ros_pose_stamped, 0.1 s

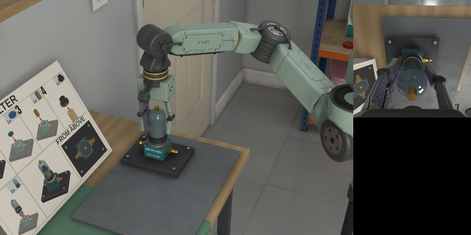R 689 -169 121, 0 0 -100, -90 44 0, 56. Base. Camera 697 993 890, -4 -84 -54, -100 6 -1
pose: {position: {x: 0.6886, y: -0.1692, z: 0.1214}, orientation: {x: 0.527, y: -0.850, z: 0.002, w: 0.000}}
gripper: {position: 0.0564}
base: {forward: 0.0000, left: 0.0000, turn_left: 0.000}

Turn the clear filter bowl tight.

pose: {position: {x: 0.6879, y: -0.1689, z: 0.1220}, orientation: {x: 0.713, y: -0.701, z: 0.001, w: -0.001}}
base: {forward: -0.0001, left: -0.0001, turn_left: 0.000}
